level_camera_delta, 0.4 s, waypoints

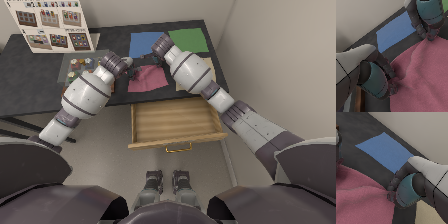R -61 651 615, 0 100 0, -17 -1 99, 0, tips 22 53 151, 29 71 154, 6 67 152. L -215 661 534, 1 100 2, 11 2 -99, 16, tips 22 -41 153, 30 -78 154, 6 -79 154. Base. Head 0 66. Camera 1522, 0 91 41, 100 0 0

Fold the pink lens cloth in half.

R500500501t502517492i500485494m500496498 L499504503500500500484t501483495i500511497m500506498 E499500
